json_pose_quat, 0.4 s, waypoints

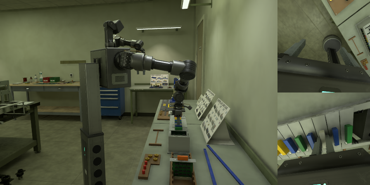R 451 -298 130, 0 0 -100, -62 -78 0, 13. L 519 362 478, 0 0 -100, 0 -100 0, 110. Base. Camera -549 -1492 605, 48 86 -15, 87 -49 -2
{"right": {"position": [0.451, -0.298, 0.130], "rotation": [0.000, 0.944, -0.331, 0.000], "gripper": 0.013}, "left": {"position": [0.519, 0.362, 0.478], "rotation": [0.001, 1.000, 0.000, 0.000], "gripper": 0.110}, "base": [0.000, 0.000, 0.000]}

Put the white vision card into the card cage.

{"right": {"position": [0.451, -0.298, 0.120], "gripper": 0.000}, "left": {"position": [0.520, 0.361, 0.478], "rotation": [0.000, 1.000, 0.001, 0.000]}}
